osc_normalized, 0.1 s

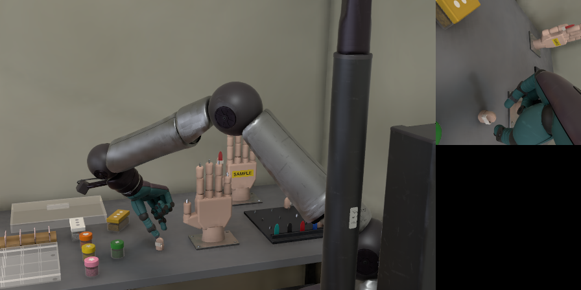R 519 243 53, -28 -31 -91, 74 -67 0, 16, tips 15 25 125, 15 69 125, 6 44 74, -10 40 66, -21 39 59. Camera -708 657 616, 88 -40 -27, -42 -91 1

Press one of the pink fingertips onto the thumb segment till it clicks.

[0.001, -0.001, -0.003, 0.000, 0.000, 0.000, 0.67, 0.000, 0.000, 0.000, 0.000, 0.000, 0.000, 0.000, 0.000, 0.000, 0.000, 0.000, 0.000, 0.000, 0.000, 0.000]
